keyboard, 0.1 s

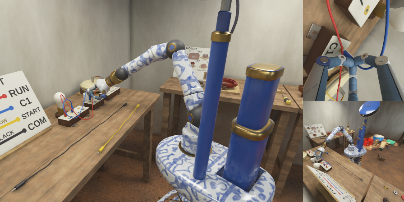R -352 458 1154, -81 58 14, -57 -82 11, 0, tips 0 -7 130, 8 3 134, -8 3 134. Base. Camera 542, 1 39 92, 100 -3 0

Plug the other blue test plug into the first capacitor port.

> x1
